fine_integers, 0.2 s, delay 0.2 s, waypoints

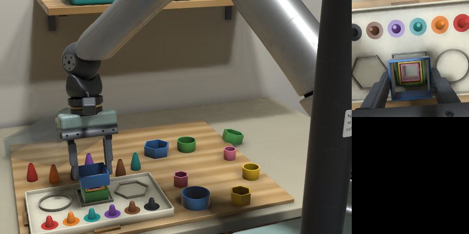R 410 352 78, -21 0 -98, 0 100 0, 56. Base. Camera -519 507 537, 88 -32 -35, -34 -94 0
41005,35239,7849,10,-29336,-46,5614,0,0,0

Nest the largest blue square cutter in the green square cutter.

40868,35182,7292,44,-29339,-44,5160,7,-33,-1
